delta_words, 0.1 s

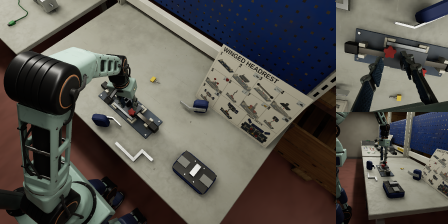R -170 847 449, 0 100 0, -97 0 26, 44. Base. Camera 1830, 0 90 44, 100 0 0

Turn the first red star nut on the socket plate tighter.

R left 5 up 10 away 11 ccw 12 B500500500
